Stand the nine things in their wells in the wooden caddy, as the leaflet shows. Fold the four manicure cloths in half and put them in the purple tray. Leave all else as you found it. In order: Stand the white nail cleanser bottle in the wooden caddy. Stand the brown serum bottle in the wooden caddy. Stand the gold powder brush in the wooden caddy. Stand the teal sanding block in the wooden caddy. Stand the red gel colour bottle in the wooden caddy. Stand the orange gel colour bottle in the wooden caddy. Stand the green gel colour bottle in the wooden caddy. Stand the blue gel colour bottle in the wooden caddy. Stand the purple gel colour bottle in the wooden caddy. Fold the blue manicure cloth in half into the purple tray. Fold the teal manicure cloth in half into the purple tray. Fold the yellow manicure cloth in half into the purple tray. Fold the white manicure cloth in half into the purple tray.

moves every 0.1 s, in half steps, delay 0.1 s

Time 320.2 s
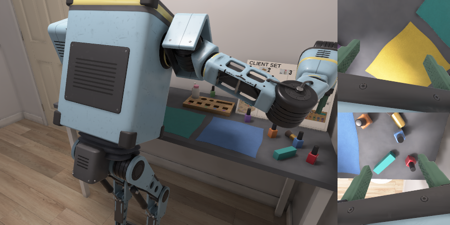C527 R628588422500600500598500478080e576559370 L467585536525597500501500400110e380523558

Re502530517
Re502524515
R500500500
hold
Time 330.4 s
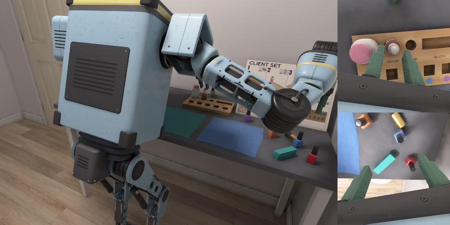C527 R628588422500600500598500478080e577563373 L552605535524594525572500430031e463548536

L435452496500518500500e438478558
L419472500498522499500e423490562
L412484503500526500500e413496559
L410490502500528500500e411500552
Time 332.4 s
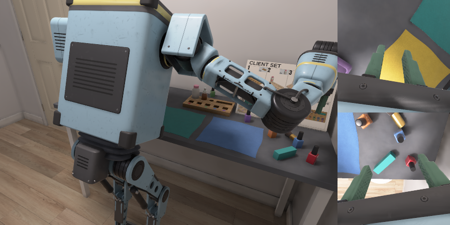C527 R628588422500600500598500478080e577564373 L468585534539592499495501400031e372539556

R504510516500492500466e506484500
R507524533500484500500e515466500
R513536551500478500500e523454506
R516544562500474500500e530456519
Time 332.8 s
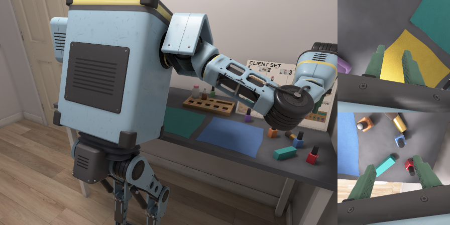C527 R629590425500600500599500484057e578560373 L468585534539592499495500400031e372539556

R517546567500470500500e535458530
R515546564500470500500e534460534
R512534553502476501500
R509524536502484501500
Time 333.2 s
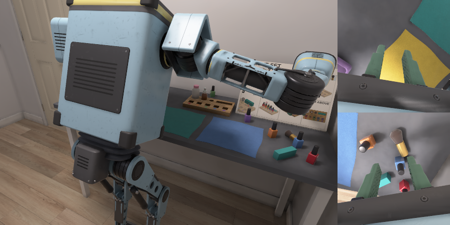C527 R633601441500600499600500508046e587548381 L468585535539592499496500400031e373539557

R505512518502492499500
hold
hold
Re498508499
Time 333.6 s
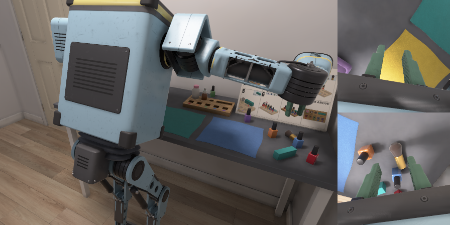C527 R634604444500600500599500513046e588547382 L468585534539592499495500400031e373539557

Re498518501
Re496530505
Re496536507
Re494538507
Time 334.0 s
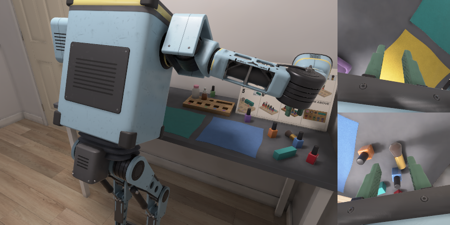C527 R634603444500600500599500513046e587553383 L468585535539592499495500400031e373539556

R500500500e493540509
Re494542513
Re493546517
Re492548521
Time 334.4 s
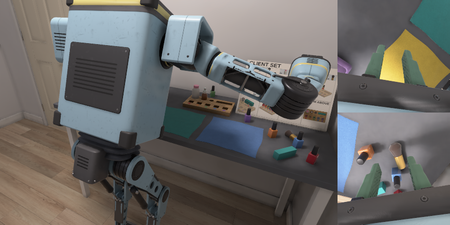C527 R634603444500600500599500513046e586559384 L468585535539592499495500400031e373539557

R502500501e490548522
Re491548526
R500500500e490548530
Re489546532
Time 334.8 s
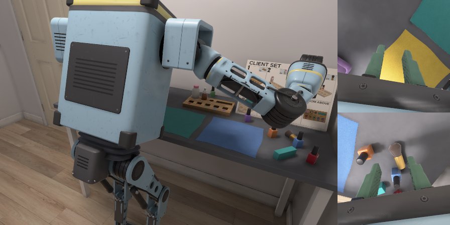C527 R634604444499600500599500513046e583573391 L468585535539592498495500400031e373539557

Re491534526
R500500500
hold
hold
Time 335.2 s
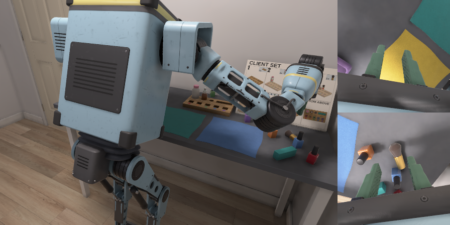C527 R634603444499600500599501513046e582577394 L468585535539592499495500400031e373539556

R501502498492498498500
R501504496487498496500e510478492
R502506494481496495500e518462488
R502506492474496495500e524450490
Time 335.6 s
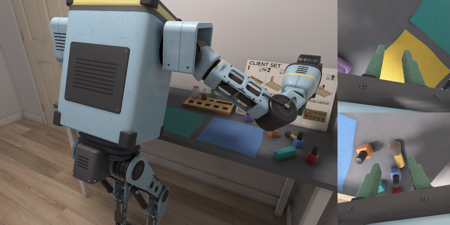C527 R634604444501600493599500514046e584572393 L468585535539592498495500400031e373539556

R502506494472496494500e526444497
R502506494472496494500e524446503
R502506492472494496500e523446506
R501506490472494496500e522454512
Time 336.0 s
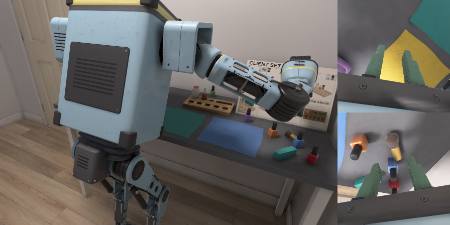C527 R634605442506597475598499517046e589563393 L468585535539592499495500400031e373539556

R503504490474496495500e517468519
R502506492474496495500e512488524
R502504494472496494500e509500527
R502504494472496494500e509498527
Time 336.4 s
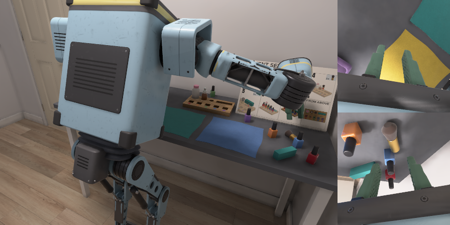C527 R635606440511588453598500522046e593557399 L468585534539592499495500400031e373539557

R503502497478496496500e510488524
R501502496487496496500e509480513
R501500496494498498500
R501500498498500499500
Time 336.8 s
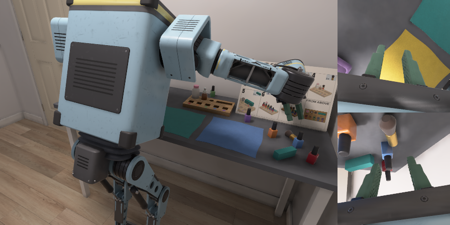C527 R635607440515580442597500524046e594554402 L468585535539592499495500400031e373539557

hold
hold
R500508500500500500496
R501518498
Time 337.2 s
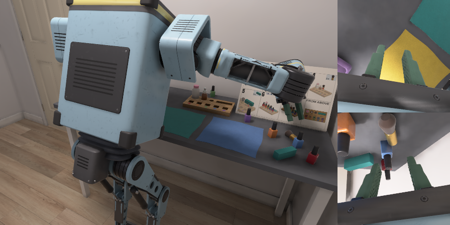C527 R635607439515580441597500524046e595554402 L468585535539592498495500400031e373539556

R501530496
R501536496502500501500
R501538496
R503538497502502501500
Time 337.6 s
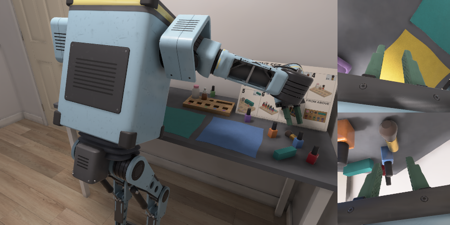C527 R635614439515580442597500524042e594557402 L468585535539592498495500400031e373539556

R502538494
R502538494
R502536492
R503536490
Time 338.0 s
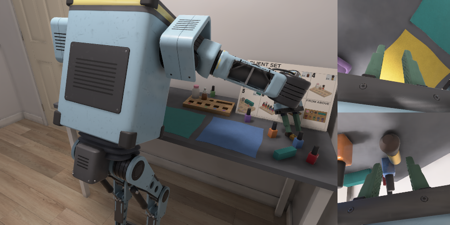C527 R636621437514580442597500523042e593559403 L468585535539592498495500400031e373539556

R502528492
R501518496
R501508498
R501504498
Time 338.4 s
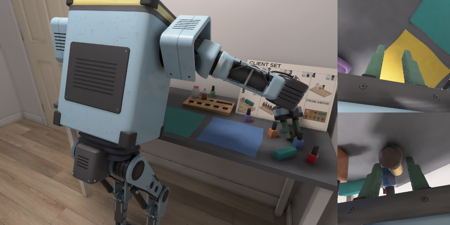C527 R636627436514580442597500523042e593562403 L468585535539592499495500400031e373539556

hold
hold
R500500500500500500492
hold
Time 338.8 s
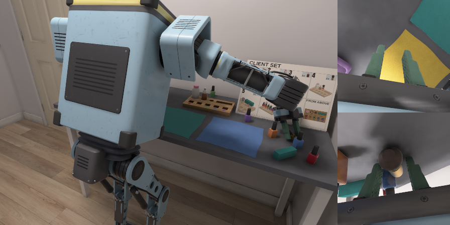C527 R636628436514580442597500523042e593562403 L468585535539592499495500400031e373539556

R500500500500500500492
R500500500500500500492
R500500500500500500492
R500500500500500500492
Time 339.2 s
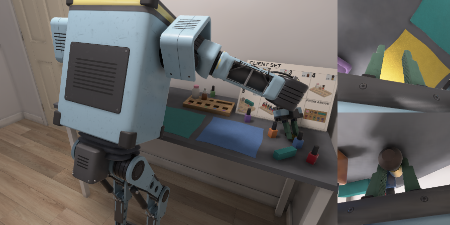C527 R636628436514580442597500523023e593562403 L468585535539592499495500400031e373539556

hold
hold
R500500500500500500492
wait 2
R499478504
R498454508
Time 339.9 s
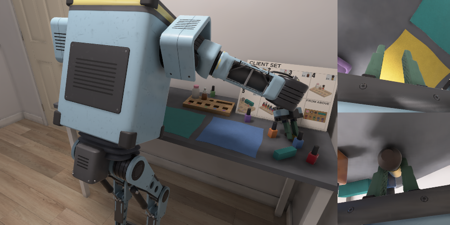C527 R636626436514580442597500523023e593561403 L468585535539592498495500400031e373539556

R495432511
R489420516
R486422519502500501500
R486434521e508470502
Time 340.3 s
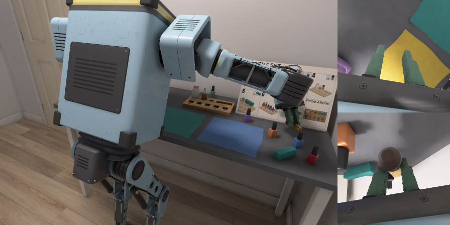C527 R635612439514581443597499524023e594556401 L468585535539592499495500400031e373539556

R480444528506504502500e509462505
R466452542516508502500e509470507
R454464556524510503500e505480504
R448482560526512503500e502490501
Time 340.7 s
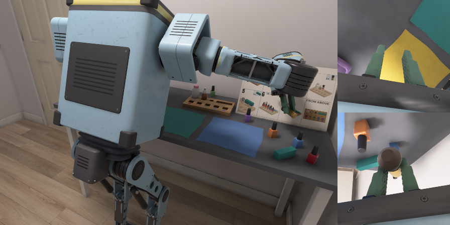C527 R627600448511587451598498519023e596549402 L468585535539592498495500400031e373539557

R450492561529514502500
R449498563531514502500
R450498561530514504500
R450498561530512504500
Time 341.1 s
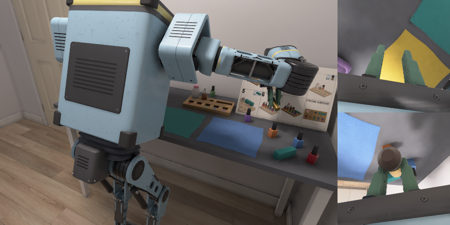C527 R617598460507595468599496510023e596548403 L468585535539592499495500400031e373539556

R452498561531512502500
R452498561531514502500
R452496561531514502500
R452496561531512502500
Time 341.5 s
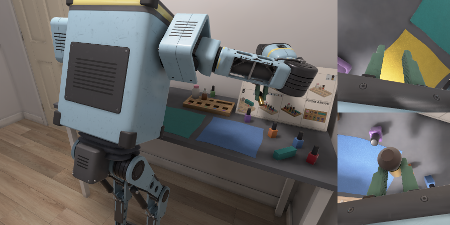C527 R606598475503600493600497497023e596550403 L468585535539592498495500400031e373539556

R452496561531512502500
R454500560531512500500
R456500561532512498500
R457502559530512496500
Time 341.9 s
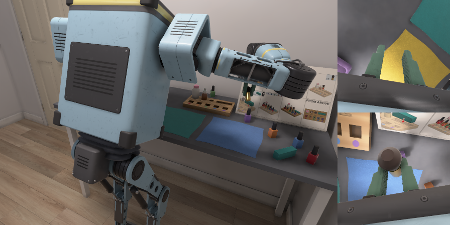C527 R595597489504599516599498488023e596552404 L468585535539592498495500400031e373539556

R457504557528514495500
R461506558529514493500
R462506556529512491500
R462506554529512491500
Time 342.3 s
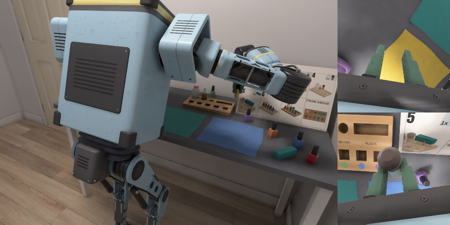C527 R588598500510594533598497478023e595556406 L468585535539592499495500400031e373539556

R464506556529514491500
R464506556529514491500
R462506554529514491500
R462506554529512491500
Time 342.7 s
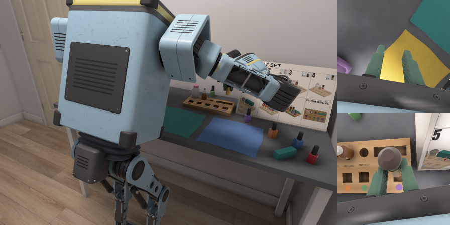C527 R580600512521584551594497467023e593566411 L468585535539592499495500400031e373539556

R462508554529512491500
R462514556529514493500
R461526558525512492500e462564541
R463548550518508495500e459558534
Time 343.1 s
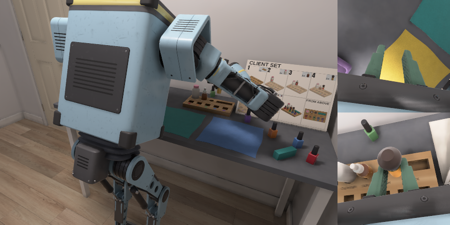C527 R570604526532568566590499457023e584583421 L468585534539592499495500400031e373539556

R468558539511504497500e460550524
R479552525e471536515
R488534513e483520508
R495518505500500500500e493508502
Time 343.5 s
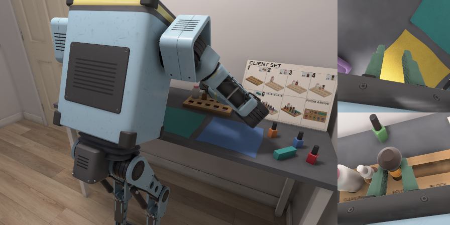C527 R565615532534564568589500455023e578591425 L468585535539592498495500400031e373539557

hold
hold
R501502498
R501504498
R503506497
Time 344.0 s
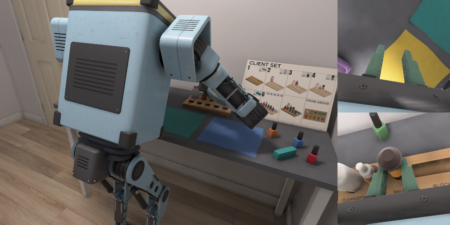C527 R565615532534564568589500455023e578591425 L468585535539592499495500400031e373539557

R503508497
R501508498
R500508500
R500510500
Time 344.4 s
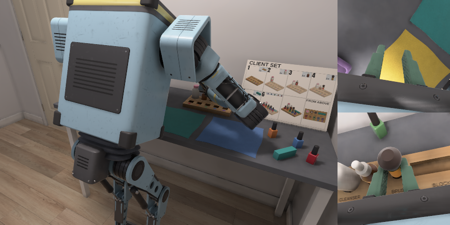C527 R565617532534564568589500455023e577592424 L468585535539592499495500400031e373539557

R500510500
R500508500
hold
R500502500
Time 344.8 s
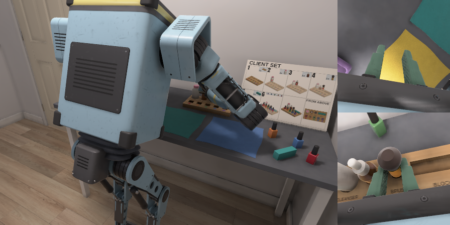C527 R565619532534564568589500455023e577592424 L468585535539592499495500400031e373539557

hold
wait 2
R500502500
R500506500
R500510500
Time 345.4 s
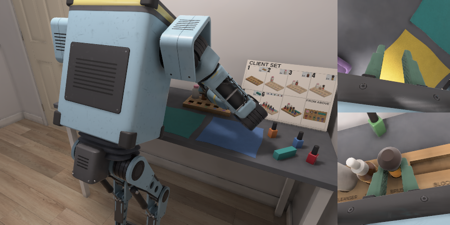C527 R565619532534564568589500455023e577592424 L468585535539592499495500400031e373539557

R500512500
R500508500
R498506499
hold
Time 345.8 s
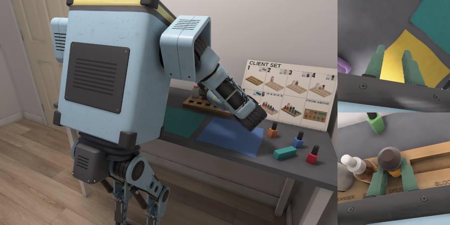C527 R565622532534564568589500455023e576593423 L468585535539592499495500400031e373539557

hold
R500502500500500500510
hold
hold
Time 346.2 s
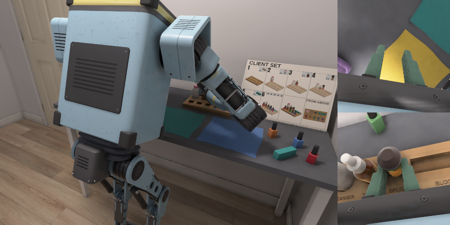C527 R565622532535564568589500455033e576593423 L468585535539592498495500400031e373539557

hold
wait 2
R494484486
R486468467499500502500
R487456449493502504500
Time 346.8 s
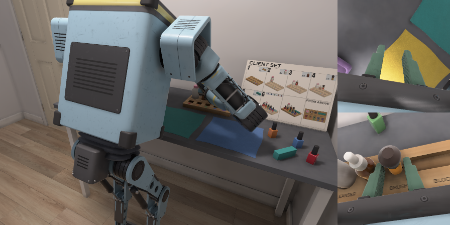C527 R564619528534564568589500455033e577592421 L468585535539592498495500400031e373539557

R494448438488504507500
R510450442480508511500e534458491
R525458449473510515500
R531464455470508517500 L499500502
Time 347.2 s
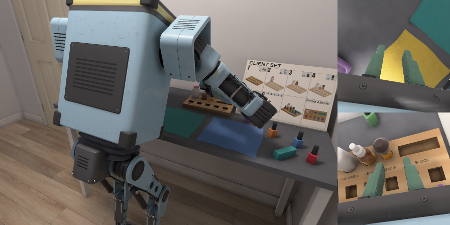C527 R564609517532574559587501451033e581587418 L468585534539592499495500400031e373539557

R533468457470508517500
R535470456473510515500
R537472454473512515500
R542476445472514517500
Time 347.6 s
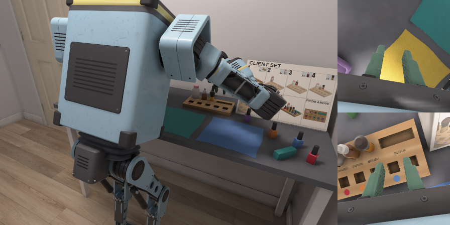C527 R571602507526588541584501445033e588578418 L468585535539592498495500400031e372539556

R545478436474516518500
R545488425479518517500
R545496419483520516500
R546500415486522515500
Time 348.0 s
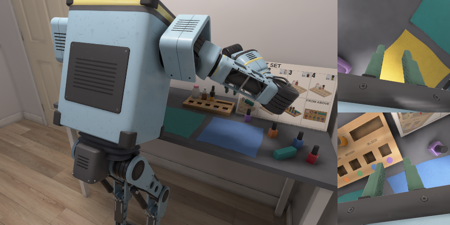C527 R582598490516596521575502433033e592565407 L468585535539592498495500400031e372539556

R544504417489520511500
R533504432491516510500
R524502451493512509500
R520500458494510507500e498340483 Le500502500
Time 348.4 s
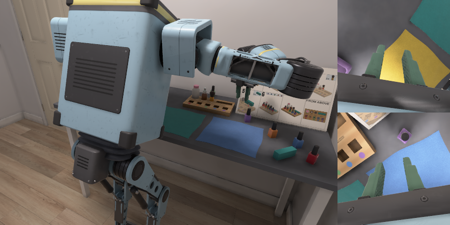C527 R590599475511599512565502424033e594538392 L468585535539592498495500400031e372539556

R522500456492512506500e489364495
R533500441491516510500e477384487
R538504421490520512500
R540504414491520510500
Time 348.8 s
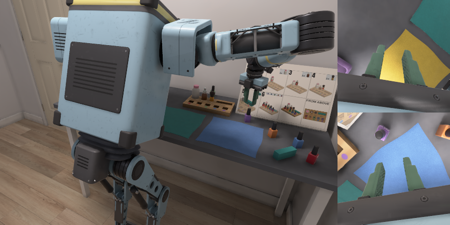C527 R595599465506600506558501419033e591517391 L468585535539592498495500400031e372539556

R535506412491518510500
R527512410494516507500
R521516410496514505500
R514518411497512503500
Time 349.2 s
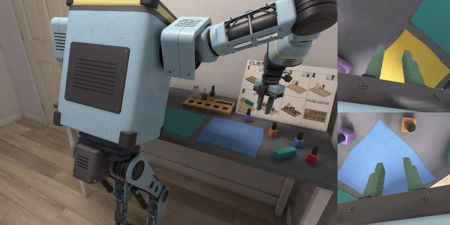C527 R603602443500600501546501411033e582500385 L468585535539592498495500400031e372540556

R510520410498512499500
R506522410500512500500
R506522410500510500500
R508522411498510499500
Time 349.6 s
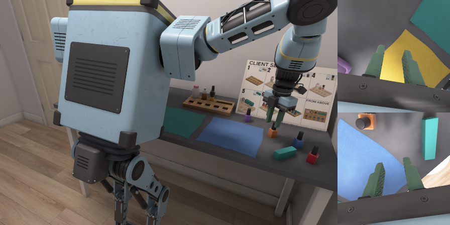C527 R605606423500600501538501407033e575494380 L468585535539592498495500400031e372540556

R507520413498510499500
R506516431500508500500
R505512454500506500500
R503506476
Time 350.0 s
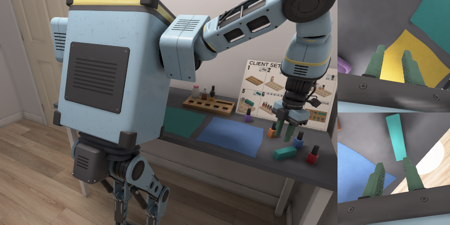C527 R606610408500600500532500405033e572493376 L468585535539592498495500400031e372540556

hold
hold
hold
R506508502500500500509
R513516504
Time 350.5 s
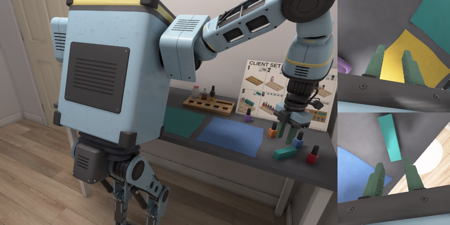C527 R607610407500600500532500405033e572493376 L468585535539592498495500400031e372540556

R521524506500498500500
R526528505
R526532505500498500500
R521534506
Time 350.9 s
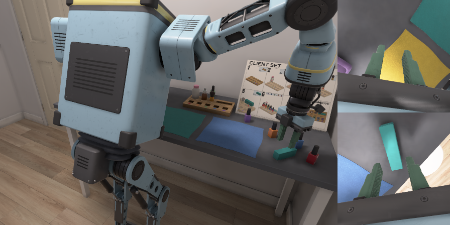C527 R611615408500600500533500405042e576498377 L468585535539592498495500400031e372540556

R517536505
R512536503
R506530502
R504520501
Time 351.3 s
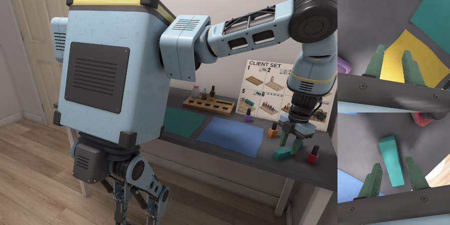C527 R615623409500600500533500406042e581505379 L468585535539592499495500400031e372540556

R502510499
hold
hold
hold
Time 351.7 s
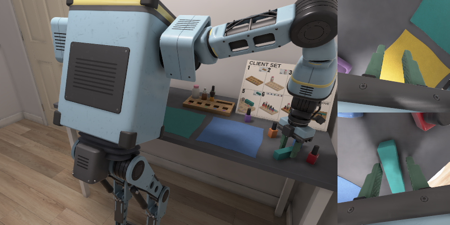C527 R615626409500600500533500406042e582507379 L468585535539592499495500400031e372540556

R494500500500498500494
R487500501
hold
R498500499500502500494
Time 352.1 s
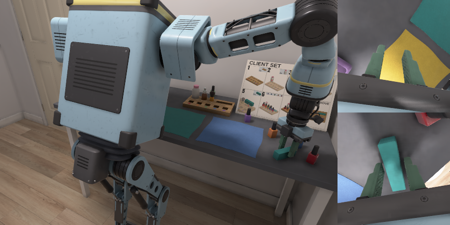C527 R614626409500600500534500406036e582507379 L468585535539592499495500400031e372540556

hold
R500500500500500500494
hold
R498500499500500500494
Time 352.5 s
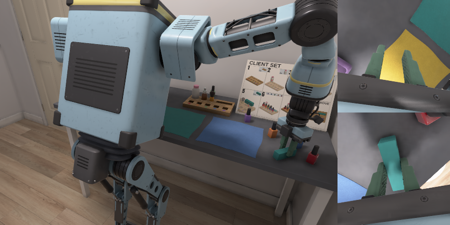C527 R614626409500600500533500406024e582507379 L468585535539592498495500400031e372540556

hold
R500500500
R500500500500500500494
hold
R500500500500500500494
hold
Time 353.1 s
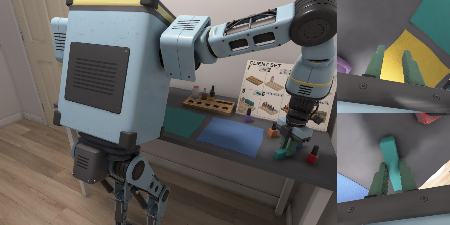C527 R613626409500600500533500406019e582506379 L468585535539592498495500400031e372540556

R500496500500500500507
R499478502
R499456504
R498432506
R499418512
